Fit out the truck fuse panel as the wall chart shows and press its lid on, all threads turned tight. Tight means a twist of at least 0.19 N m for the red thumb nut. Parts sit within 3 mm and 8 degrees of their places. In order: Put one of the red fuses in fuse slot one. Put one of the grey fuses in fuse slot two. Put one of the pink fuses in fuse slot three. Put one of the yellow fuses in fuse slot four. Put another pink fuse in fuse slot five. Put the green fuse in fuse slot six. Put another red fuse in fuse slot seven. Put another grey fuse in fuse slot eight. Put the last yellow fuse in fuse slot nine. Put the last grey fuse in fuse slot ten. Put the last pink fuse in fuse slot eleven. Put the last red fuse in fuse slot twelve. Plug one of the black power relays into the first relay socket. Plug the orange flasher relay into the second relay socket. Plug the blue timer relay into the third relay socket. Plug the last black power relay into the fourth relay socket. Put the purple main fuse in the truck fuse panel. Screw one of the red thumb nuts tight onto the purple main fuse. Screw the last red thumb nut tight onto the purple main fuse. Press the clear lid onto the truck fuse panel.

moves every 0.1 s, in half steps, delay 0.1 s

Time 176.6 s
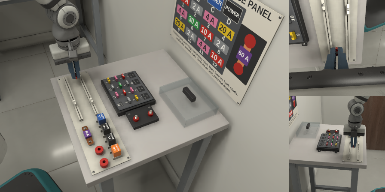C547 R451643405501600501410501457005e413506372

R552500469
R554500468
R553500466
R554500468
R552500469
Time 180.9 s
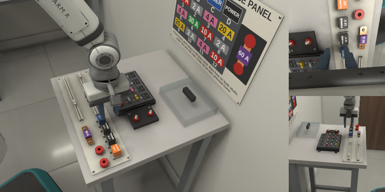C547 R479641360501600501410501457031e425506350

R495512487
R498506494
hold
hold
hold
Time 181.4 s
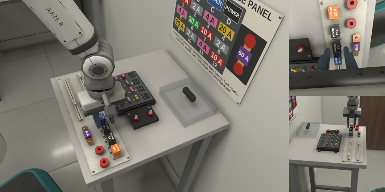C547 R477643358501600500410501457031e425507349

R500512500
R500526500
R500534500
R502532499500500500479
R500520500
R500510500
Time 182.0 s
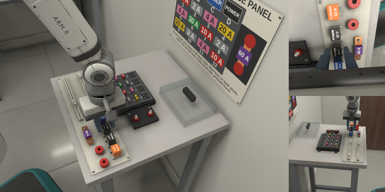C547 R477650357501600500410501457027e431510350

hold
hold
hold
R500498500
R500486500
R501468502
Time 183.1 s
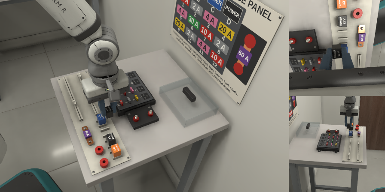C547 R481638370501600500410501457020e424507355

R534502614
R531500612
R533500612
R534500614
R533502612
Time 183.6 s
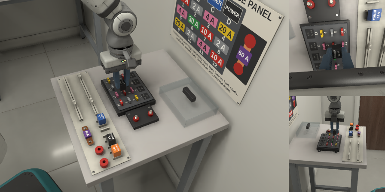C547 R490639398501600500410501457020e430514369

R531502608
R528504594
R518516564
R508526531
R503522507
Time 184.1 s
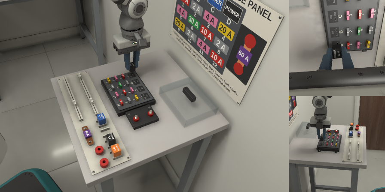C547 R495642418501600500410501457020e435522380

R503508501
hold
hold
R500508500
R497516499
R498524501
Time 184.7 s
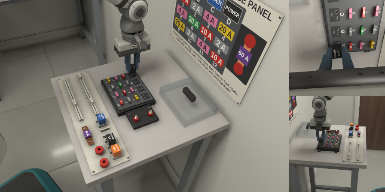C547 R495644418501600500410501457020e436524380

R500524500
R500524500
R500526500
R500514500
R500500500
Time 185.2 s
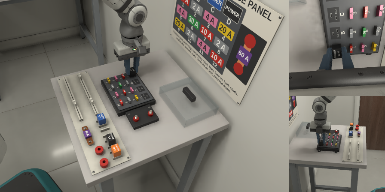C547 R495647418501600500410501457020e437525381

R500496500
hold
hold
R500498500500500500510
hold
hold
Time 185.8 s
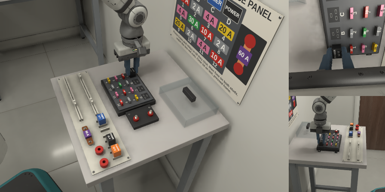C547 R495647418501600500410501457026e437525381

hold
hold
R500496500
R500482500
R500468494
R497462469
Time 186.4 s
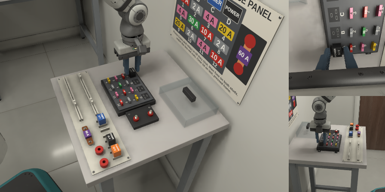C547 R495644418501600500410501457030e435523380

R494468440
R489482410
R486494394
R485500385
R487500385
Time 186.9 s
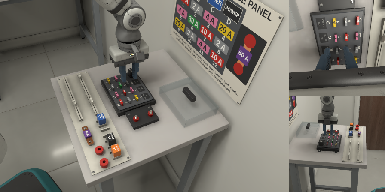C547 R493640396501600501410501457030e432515368

R487502385
R487502383
R487502385
R487502385
R487502385
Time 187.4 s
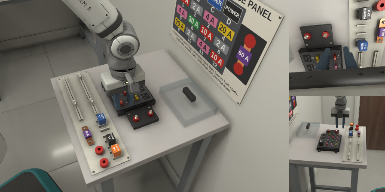C547 R489640367501600501410501457030e430510353

R487502385
R488502391
R488504404
R492510430
R494516457
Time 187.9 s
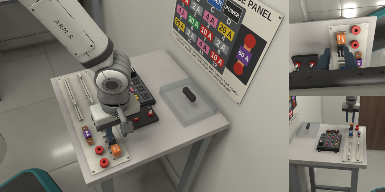C547 R486642341501600501410501457030e429509341

R497512482
hold
hold
R501500502
hold
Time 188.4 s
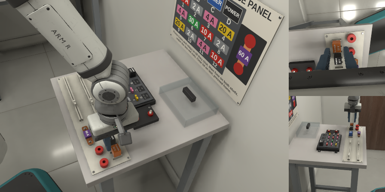C547 R486643339501600500410501457030e430509340

R500508500
R500520500
R500530500
R500532500
R500526500500500500479
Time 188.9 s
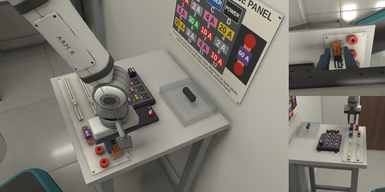C547 R486648339501600500410501457030e434512340

R500514500
R500506500
hold
hold
hold
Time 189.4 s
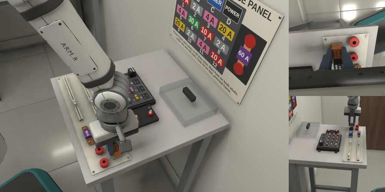C547 R486650339501600500410501457020e435513340

R500492500
R500478500
R502458506
R503438518
R509442546
R515466578
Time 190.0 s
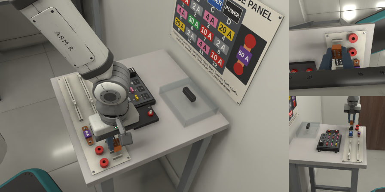C547 R487641342501600500410501457020e428508342

R518490602
R522500612
R520500612
R520500612
R520500612
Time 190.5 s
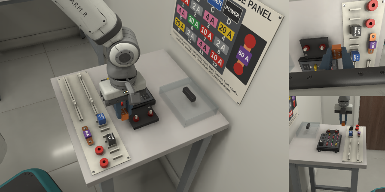C547 R492638368501600499410500457020e430511355

R520500612
R522502612
R522502612
R520502606
R520502600
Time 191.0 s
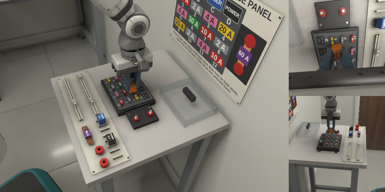C547 R497639396501600500410501457020e434517369

R515510576
R507522545
R502524516
hold
hold
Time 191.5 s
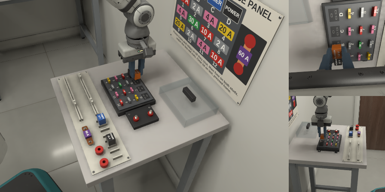C547 R499643409501600500410501457020e437523376

hold
R500500500
R500502500
R500508500
R500516500
R500524500
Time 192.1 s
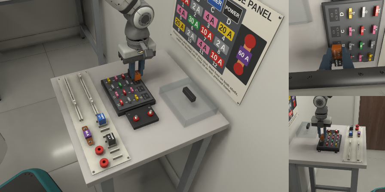C547 R499644409501600500410501457020e438523376

R500526500
R500524500
R500524500
R500514500
R500500500
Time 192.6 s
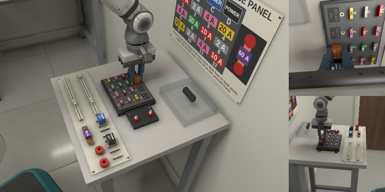C547 R499648409501600500410501457020e439525377

R500496500
hold
hold
R500498500500500500510
hold
R500500500
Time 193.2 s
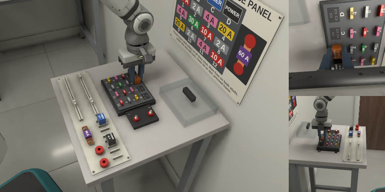C547 R499647409501600500410501457028e439525376

R500500500
hold
R500494500
R499480498
R497464493
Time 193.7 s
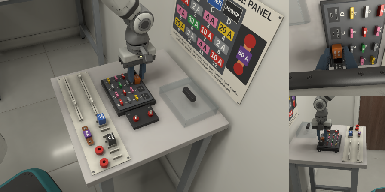C547 R499646409501600500410501457030e438524376

R481462467
R463470439
R458484431
R462494440
R466502447
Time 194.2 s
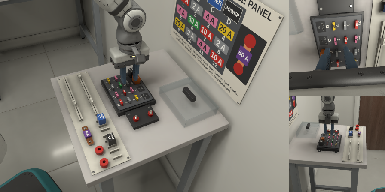C547 R492640397501600500410501457030e432515368

R466502447
R466500445
R468500446
R468502446
R465502443
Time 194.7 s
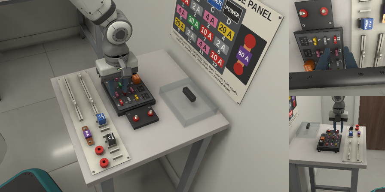C547 R484640384501600500410501457030e427510362

R457502429
R451504418
R458510431
R472516455
R488514481
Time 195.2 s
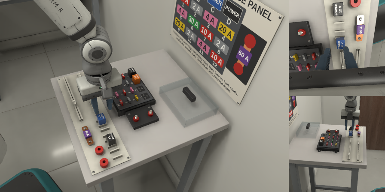C547 R474642367501600501410501457030e423506354

hold
hold
hold
hold
R500512500
R498526501
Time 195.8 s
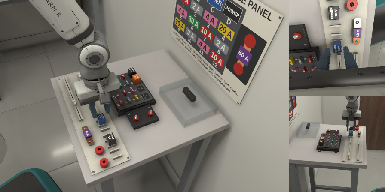C547 R473644367501600500410501457030e424507354

R500534500
R500532500500500500479
R499520498
R499510498
hold
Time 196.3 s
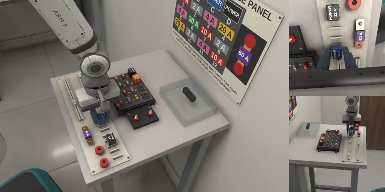C547 R473650366501600500410501457021e429510355

hold
hold
R500498500
R500486500
R501470502
R505448509
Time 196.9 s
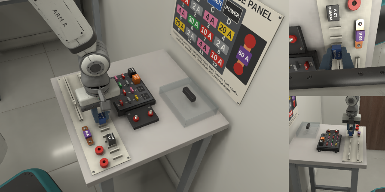C547 R473648367501600500410501457020e427508355

R516436519
R538452543
R560478567
R572500581
R573502583
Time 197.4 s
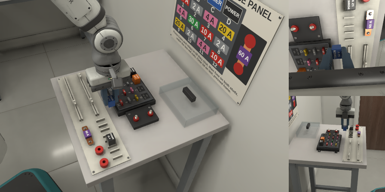C547 R484639379500600500410500457020e426509359

R571500582
R571500582
R567504577
R558506567
R538516543
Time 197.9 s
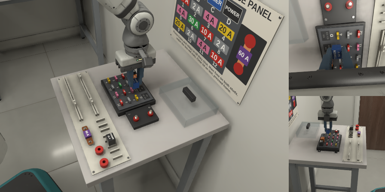C547 R501639398500600500410500457020e436519369

R519524521
R506520504
hold
hold
hold
hold
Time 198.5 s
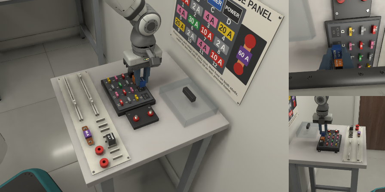C547 R504643401501600500410501457020e439522371

R498508501
R498518501
R498526501
R500526500
R500524500
R500526500
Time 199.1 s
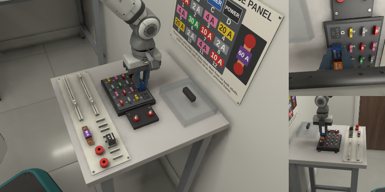C547 R503646401501600500410501457020e441524372

R500514500
R500498500
hold
hold
R500498500500500500510
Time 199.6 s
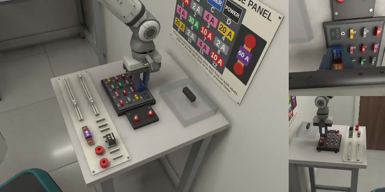C547 R503648401501600500410501457020e441525372

R500500500
hold
hold
R500498500
R500494500
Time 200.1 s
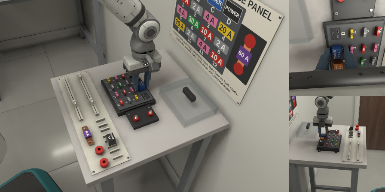C547 R504648401501600500410501457030e441525372

R500482500
R496468495
R487462473
R476466443
R467480414
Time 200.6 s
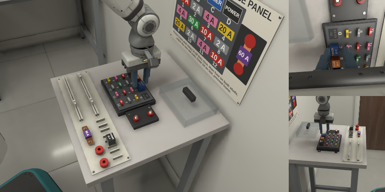C547 R501641395501600500410501457030e437519368

R458494398
R456502393
R455502391
R455502391
R453504392
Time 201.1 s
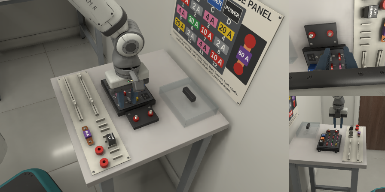C547 R490640369501600500410501457030e431511354

R457504396
R462504408
R472510434
R484516459
R493514483
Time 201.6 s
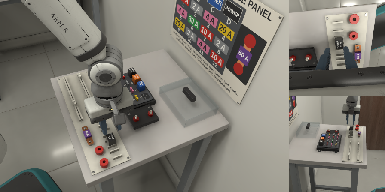C547 R482643349501600500410501457030e428508345

R498506494
hold
hold
hold
R500512500
R500524500
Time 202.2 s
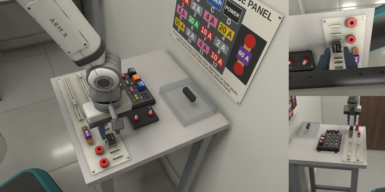C547 R482643348501600500410501457030e428508345

R500534500
R500532500500500500479
R500520500
R500510500
hold
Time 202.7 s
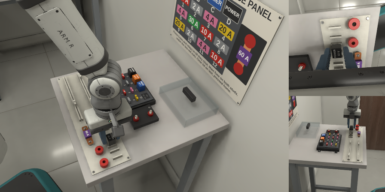C547 R482650348500600500410500457021e433512345

hold
hold
R500498500
R500486500
R501468502
R507446512
